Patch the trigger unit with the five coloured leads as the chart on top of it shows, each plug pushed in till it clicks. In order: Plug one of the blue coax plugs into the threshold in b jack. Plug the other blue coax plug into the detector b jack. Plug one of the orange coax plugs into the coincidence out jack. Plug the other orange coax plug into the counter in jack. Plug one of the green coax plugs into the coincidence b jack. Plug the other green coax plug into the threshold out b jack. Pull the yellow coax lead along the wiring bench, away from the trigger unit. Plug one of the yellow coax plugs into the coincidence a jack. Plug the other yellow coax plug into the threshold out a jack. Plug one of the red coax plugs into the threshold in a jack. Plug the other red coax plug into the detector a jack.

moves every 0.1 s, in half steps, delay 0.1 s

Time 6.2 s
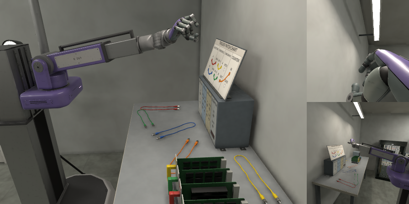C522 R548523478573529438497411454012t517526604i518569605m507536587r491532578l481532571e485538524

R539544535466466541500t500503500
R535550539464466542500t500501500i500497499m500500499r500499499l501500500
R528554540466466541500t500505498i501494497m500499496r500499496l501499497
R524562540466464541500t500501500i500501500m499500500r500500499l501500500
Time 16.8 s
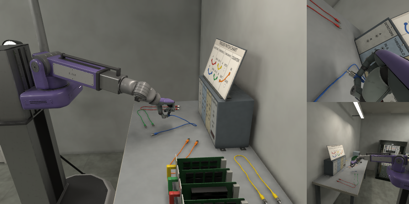C522 R517629512530595493572483568000t518538604i519556603m507533570r492529564l483531557e462580504

R517488525520556487500
R517488523521556489500
R519488522522556490500
R517490525522556490500
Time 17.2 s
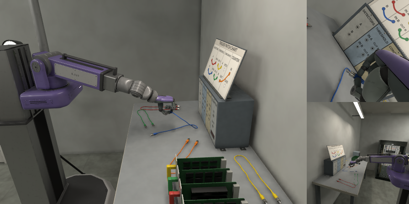C522 R521627517534594493590469531000t518538604i519556603m507533570r492529564l483531557e457582516

R517492523522552490500
R516494521520548491500
R515494520518544492500
R515494520519544494500
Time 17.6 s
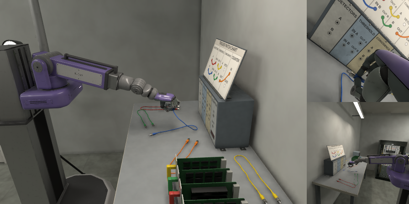C522 R525625521537593495592463491000t518538604i519556603m507533570r492529564l483531557e456583528

R515494520521544493500
R517496519523548492500
R520496520525552491500
R520496520525554491500
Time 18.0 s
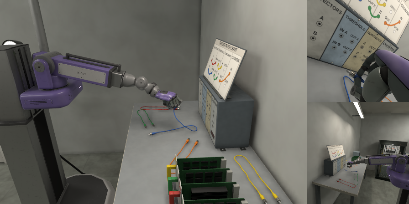C522 R528624526540592496582463457000t518538604i519556603m507533570r492529564l483531557e459583539

R520496522526556491500
R522500521528554490500
R523502523529554492500
R525504522529554492500
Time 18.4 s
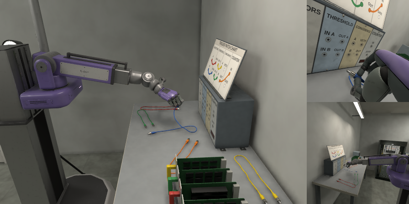C522 R533624531544590498557470424000t518538604i519556603m507533570r492529564l483531557e467583550

R527506523530554494500
R534512522530554494500
R538520523531550495500
R548534516526540495500
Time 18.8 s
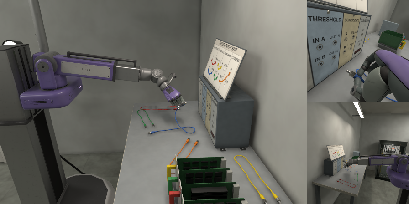C522 R539626536548588499522487403000t518538604i519556603m507533570r492529564l483531557e481583560

R558542512518530496500
R553540505510516498500t504523479i505480484
R540532502504506500500
R521516498
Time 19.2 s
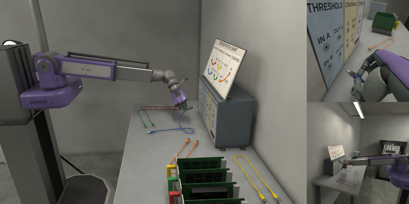C522 R550634539550587500499500400000t518538604i519556603m507533570r492529564l483531557e497587564

hold
hold
hold
hold
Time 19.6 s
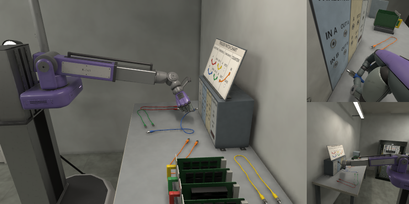C522 R553636539550587500499501400000t518538604i519556603m507533570r492529564l483531557e500589564

hold
hold
R500498500
R508496499500498500500
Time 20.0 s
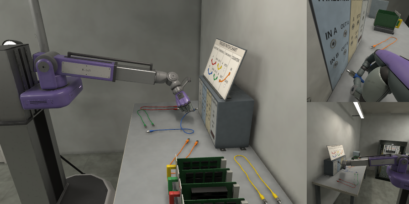C522 R553636539550587500499500400000t518538604i519556603m507533570r492529564l483531557e500589564

R516494497500496500500
R520492496500494500500
R521492498500494500500
R518494496
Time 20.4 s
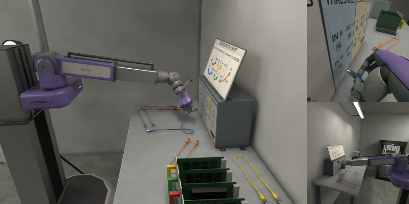C522 R556635539550587501501500400000t518538604i519556603m507533570r492529564l483531557e502588563

R514496498502498499500
R511498500
R510498498
R506498498
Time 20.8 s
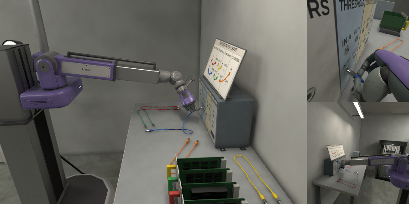C522 R559635539550587502503501400000t518538604i519556603m507533570r492529564l483531557e506588563

hold
hold
hold
R502494499
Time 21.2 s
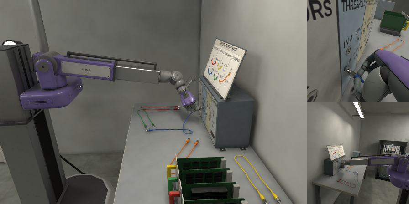C522 R560635538550587502503501400000t518538604i519556603m507533570r492529564l483531557e506588563

R504488498
R504486500
R506484499t503523478i505480484
R511486500
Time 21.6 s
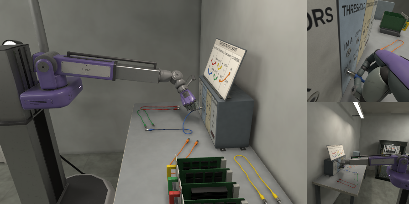C522 R560634538550587502503501400000t517538604i519556603m507533570r492529564l483531557e506587563

R514488498
R517492499
R517494499499498498500
R518498501
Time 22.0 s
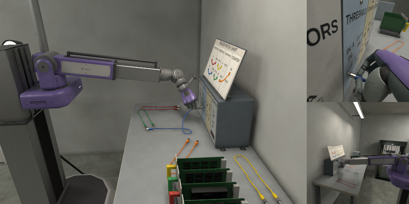C522 R561632538550587502503501400000t514539604i519557603m507533570r492529564l483531557e508586563

R517498499
R520498500t507522482i506478481
R520498500
hold
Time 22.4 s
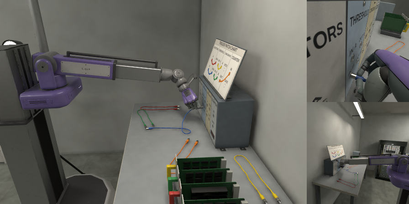C522 R562632538550586502503501400000t514539603i519557603m507533570r492529564l483531557e509586563

R517500499
hold
hold
hold
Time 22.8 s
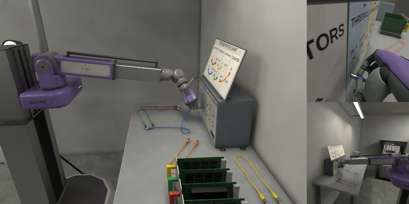C522 R562631538550586502503501400000t514539604i519557603m507533570r492529564l483531557e509586563

R508500499500500500500t506517489i504483488r500500499
R500498500t502505497i501495497
R500498500t500499500i500501500r499500500l499500500
R500496500r499500500l499500500
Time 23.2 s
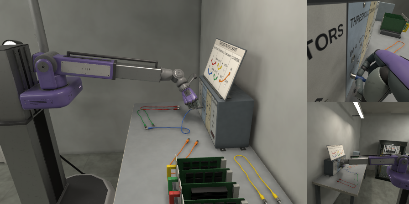C522 R562631538550586502503501400000t514538604i519557604m507533570r492529564l483531557e508585563

R493486499t500499499i500501500r500500499l501500500
R481472497t500499499i500501500r501500500l501500500
R463454494496494500500t500496500i499503500m500500501r500500501l501500501
R448446490492486501500t501493502i499507501m500501504r500501506l501499505
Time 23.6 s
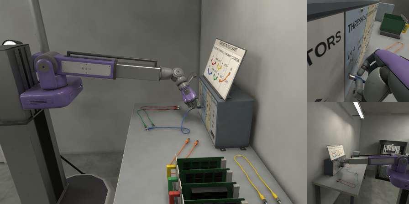C522 R561629538550586502503501400000t514537603i519558604m507533570r492528564l482531556e507583563

R441452484481470502500t503494500m500501510l501499507
R440464483472456501500t503496500i499504501m500501506l500501506
R443478484469450503500m499502509r499502505l500501505
R448488486469448503500m499502507r499502505l499502506
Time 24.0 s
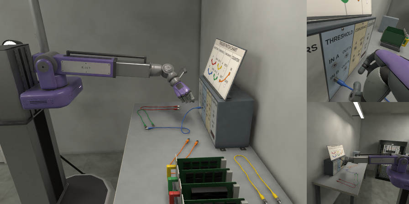C522 R550620536549587501523488403004t516530604i518565605m507534578r492529571l483530562e491577559

R452496486467446504500t501500500m500502507r500501503l500502507
R454500485469446503500m500501503r500501503
R457504486469448505500m500501502r500500502l500501502
R457504486470448506500l500500502
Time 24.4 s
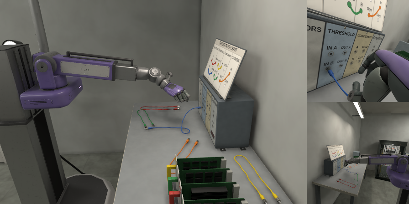C522 R540619533547588499557469424006t517530604i518566605m506536585r492531576l482532569e473580552

R458506488471446508500
R459506487473446508500
R464506487475450507500m500500501
R467506488477454508500
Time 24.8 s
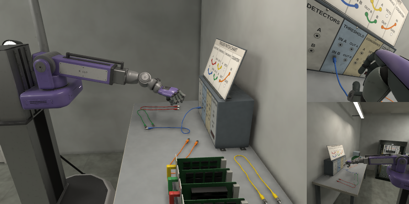C522 R531620530543590497582460458006t517530604i518566605m506536586r491531578l482532570e461581542

R467508490478456510500
R469508489480454509500
R469508489480452509500
R467508490481450511500
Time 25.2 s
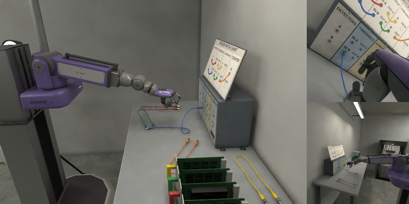C522 R525622528539592495592461493006t517530604i518566605m506536587r491531578l482532570e455581533

R466508491480444513500
R466510491480442515500
R465512489480442515500
R464512487482442519500
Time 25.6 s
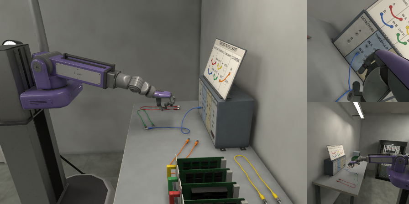C522 R518624526533594495590470533006t517530604i518566605m506536587r491531578l482532570e454579522

R466512487483442521500
R467514488486442523500
R467514488489442524500
R468514488491440526500
